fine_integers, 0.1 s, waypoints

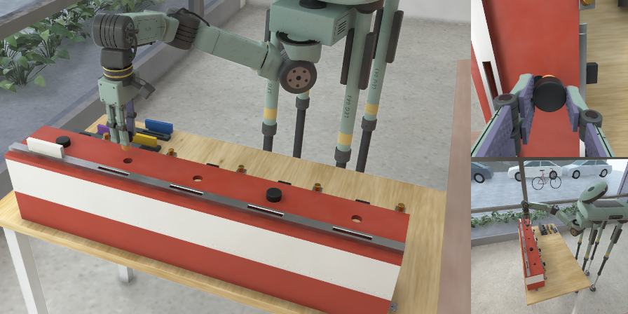R 779 -151 1030, -1 0 -100, -99 -14 1, 32. Base. Camera 1514 627 1679, -69 -45 -56, -55 83 2
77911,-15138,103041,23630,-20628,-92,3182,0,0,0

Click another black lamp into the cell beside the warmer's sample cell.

79102,-14123,102318,24464,-19719,15,2208,-35,-40,1
